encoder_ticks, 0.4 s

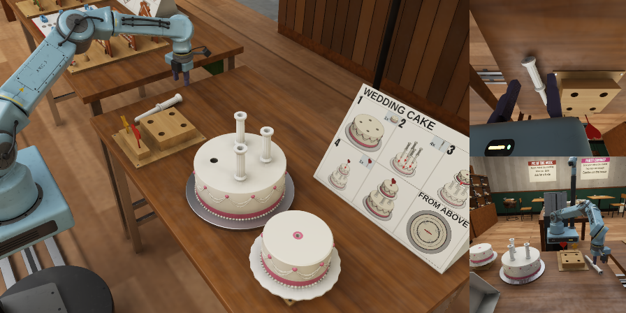R joints -37 67 -54 59 26 87 133, 705 187 102, 1 1 -100, 21 -98 0, 46. Torso joints 452. Camera 114 -970 854, 43 63 -65, 82 -57 -1
1624,2814,1435,2725,2340,3043,3564,46,452

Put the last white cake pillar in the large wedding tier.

1636,2854,1459,2673,2257,3168,3556,35,452
